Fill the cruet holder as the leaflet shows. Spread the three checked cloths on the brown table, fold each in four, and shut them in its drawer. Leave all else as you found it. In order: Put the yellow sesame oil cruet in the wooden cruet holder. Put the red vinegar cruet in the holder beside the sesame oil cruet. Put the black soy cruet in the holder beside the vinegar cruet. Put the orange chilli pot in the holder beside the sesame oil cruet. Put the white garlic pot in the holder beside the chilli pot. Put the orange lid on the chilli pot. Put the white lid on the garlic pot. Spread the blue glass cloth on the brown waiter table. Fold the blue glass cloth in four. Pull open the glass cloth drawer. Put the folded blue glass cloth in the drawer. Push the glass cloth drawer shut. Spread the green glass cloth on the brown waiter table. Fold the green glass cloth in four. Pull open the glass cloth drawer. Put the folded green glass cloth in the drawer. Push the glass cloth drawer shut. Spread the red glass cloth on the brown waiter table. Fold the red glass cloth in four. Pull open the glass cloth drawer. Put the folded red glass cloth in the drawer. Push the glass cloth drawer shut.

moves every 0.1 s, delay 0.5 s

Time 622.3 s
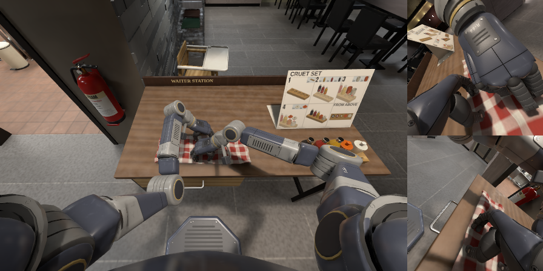C553 R495655334500600499400500507040t515519624i524575625m506575625r490540566l478539559e589594299 L495655361500600501400500493040t515481624i524426625m506425625r490460566l478461560e466616288 E500554

R499501499 L500504499
L499504499
Li500499500m500500501
hold
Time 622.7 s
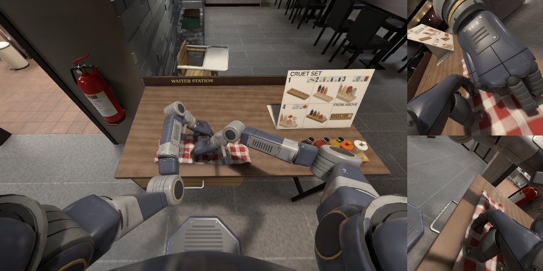C553 R495655334500600499400500507040t515519624i524575625m506575625r490540566l478539559e588595299 L495656361500600501400500493040t515481624i524426625m506425625r490460566l478461560e466616288 E500554

hold
Rt500505500i500495500m500496500 Lt500495500i500504500m500504500
R500501500
R500502500t500505500i499495500m500496500 Lm500504500
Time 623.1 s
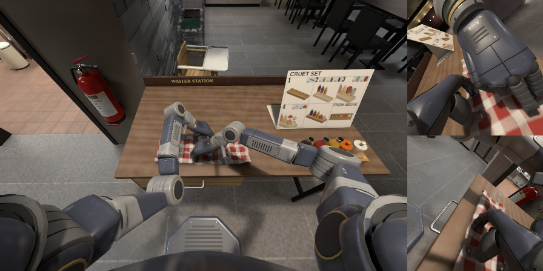C553 R495656335500600499400500507040t515519624i524575625m506575625r490540566l478539559e588595299 L496657361500600501400500493040t515481624i524427625m506426625r490460566l478461560e466616288 E500554

R499503499t499504500i499495500m500496500 Lt500496500i500504500m500504500
R499503499i500495500m500496500 Lm500504500
Rt500504500i500495500m500496500 Lt500496500i500504500m500504500
Rt500504500i500494500m500496500 Lt500496500i500504500m500504500
Rt500504500i500494500m500496500 L499504498499501500500t500496500i500504500m500504500
Rt500505500i500494500m500496500 Lt500495500i500504500m500504500
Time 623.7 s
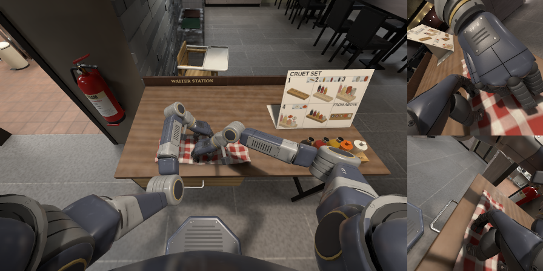C553 R495656335500600499400500507032t516524624i524570625m506571625r490540566l478539559e588595299 L496657362500600501400500493034t515478624i524429625m506429625r490460566l478461560e466616288 E500554

Rt500505500i500494500m500496500 Lt500495500i500504500m500504500
Rt500505500i500493500m500496501 Lt500495500i500504500m500504500
Rt500506499i500493499m500496500 L499504499t500494500i500504501m500504501
Rt500506500i500492499m500495500 Li500504500m500504500
